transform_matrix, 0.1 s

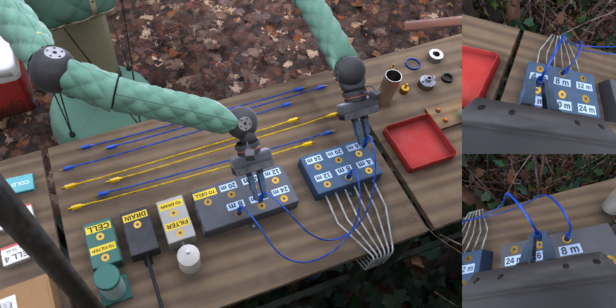R 1060 211 111, 75 -11 -65, -14 -99 0, 13. L 1045 580 112, 76 -11 -64, -15 -99 0, 13. Camera 1548 -171 1305, -46 27 -85, 47 88 2
right matrix: 0.642 -0.145 0.753 1.060 -0.095 -0.989 -0.110 0.211 0.761 -0.001 -0.649 0.111; gripper: 0.013
left matrix: 0.636 -0.146 0.757 1.045 -0.092 -0.989 -0.114 0.580 0.766 0.002 -0.643 0.112; gripper: 0.013

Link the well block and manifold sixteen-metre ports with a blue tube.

right matrix: 0.642 -0.145 0.753 1.060 -0.094 -0.989 -0.110 0.215 0.761 0.000 -0.648 0.102; gripper: 0.000
left matrix: 0.643 -0.146 0.752 1.045 -0.088 -0.989 -0.117 0.578 0.761 0.009 -0.649 0.103; gripper: 0.000
